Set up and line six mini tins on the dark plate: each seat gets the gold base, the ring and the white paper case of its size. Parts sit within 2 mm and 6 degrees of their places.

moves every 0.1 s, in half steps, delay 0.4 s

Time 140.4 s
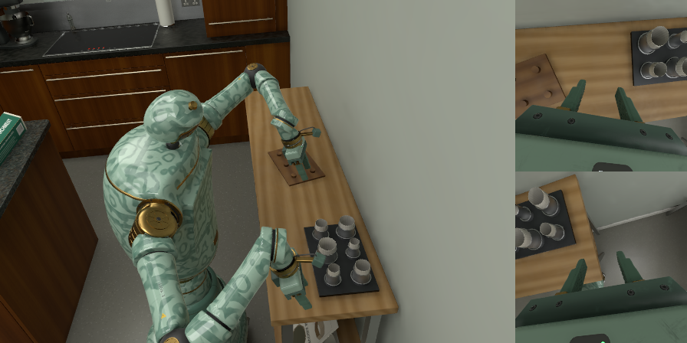C538 R521718401536593501503500400056e451691354 L535717526535593491475500403055e493655599

hold
hold
hold
hold
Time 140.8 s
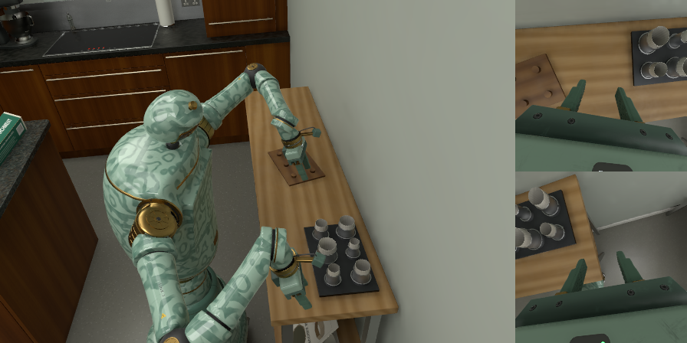C538 R521718401536593501503500400056e451691354 L535717526535593491475500403055e493655599

hold
hold
hold
hold
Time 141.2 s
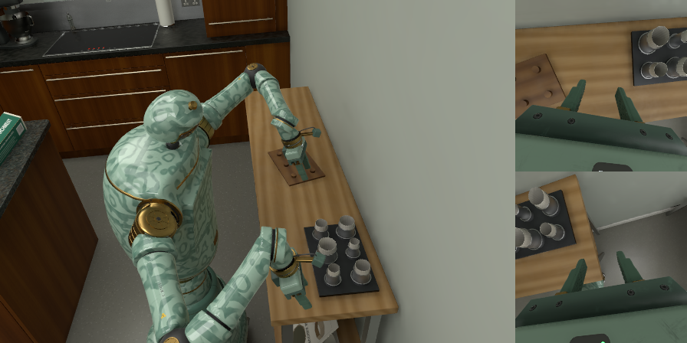C538 R521718401536593501503500400056e451691354 L535717526535593491475500403055e493655599

done
